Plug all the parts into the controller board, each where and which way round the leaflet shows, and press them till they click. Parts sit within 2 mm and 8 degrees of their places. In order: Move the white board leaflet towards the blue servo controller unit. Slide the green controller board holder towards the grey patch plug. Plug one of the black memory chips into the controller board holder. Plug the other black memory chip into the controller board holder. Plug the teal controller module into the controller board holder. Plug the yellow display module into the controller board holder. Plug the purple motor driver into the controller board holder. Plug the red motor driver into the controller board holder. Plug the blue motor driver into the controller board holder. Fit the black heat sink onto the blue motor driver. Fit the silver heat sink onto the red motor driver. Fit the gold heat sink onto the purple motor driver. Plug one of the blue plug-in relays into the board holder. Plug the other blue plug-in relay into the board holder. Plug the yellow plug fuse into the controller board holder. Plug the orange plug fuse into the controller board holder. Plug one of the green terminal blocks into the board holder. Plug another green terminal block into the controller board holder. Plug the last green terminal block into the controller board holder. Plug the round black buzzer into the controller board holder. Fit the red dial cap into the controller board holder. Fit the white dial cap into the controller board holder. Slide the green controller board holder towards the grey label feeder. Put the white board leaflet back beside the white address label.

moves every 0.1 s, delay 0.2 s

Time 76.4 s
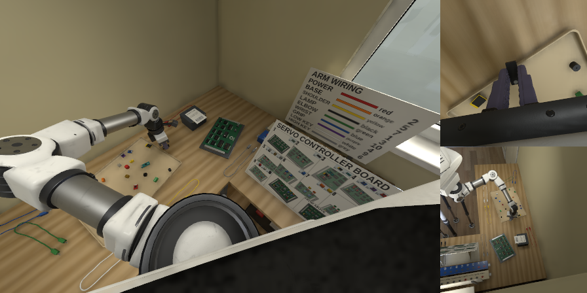C555 R434657363500600500559500419013e413559286 E485555

R567500533500488500500
R567500533500488500500
R566500533500488500500
R566500532501488500500
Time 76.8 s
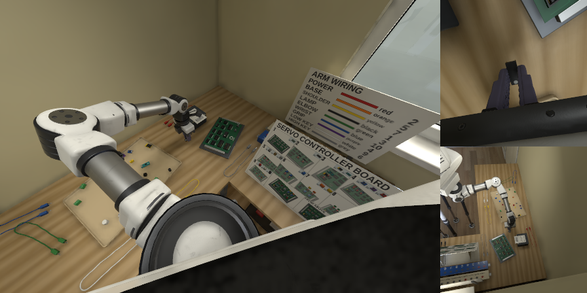C555 R461657376500600500572500431013e425561305 E485555

R567500532501488500500
R567500532501488500500
R562500531501489500500
R556500528501490500500
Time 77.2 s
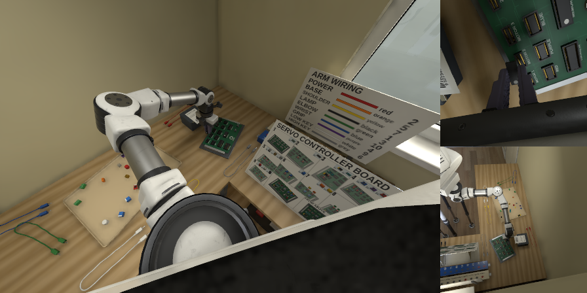C555 R485657387500600500582500442013e438563318 E485555

R545500522500492500500
R533500516500494500500
R519503509
R509505505501498500500
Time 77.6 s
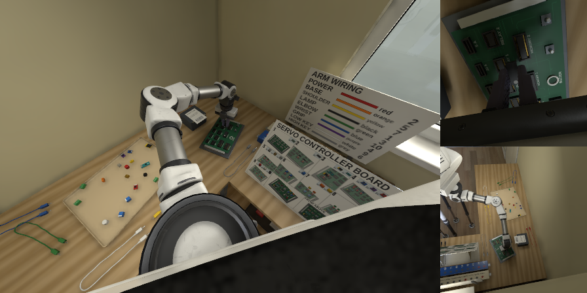C555 R510657399500600499590500456013e460569331 E485555

R502506502
R500505501
hold
hold
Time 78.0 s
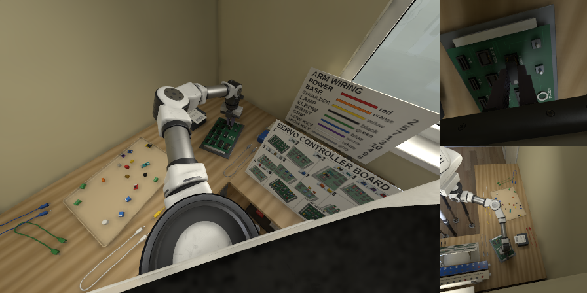C555 R513659401500600500591500458013e463570332 E485555

R500500499
hold
hold
R500502500
